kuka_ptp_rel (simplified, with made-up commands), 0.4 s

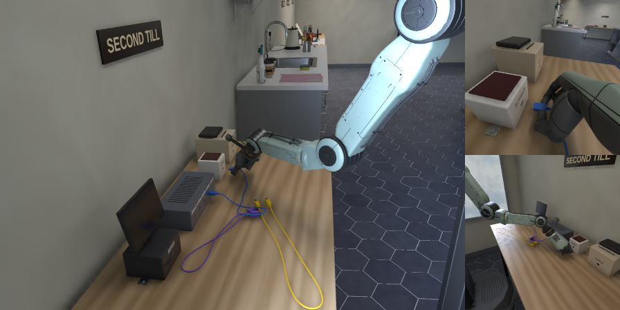R joints 36 24 62 -23 -44 76, 648 -440 24, 51 -1 -86, -2 -100 0, 3, tips 22 39 128, 25 70 130, 8 54 75, -14 52 67. Torso joints 711. Base. Camera 228 865 668, 29 -88 -38, -96 -29 -5

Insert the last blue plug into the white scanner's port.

PTP_REL {A1 -0.52, A2 0.79, A3 -1.90, A4 -0.11, A5 2.37, A6 4.11}
GRIP(0.0)
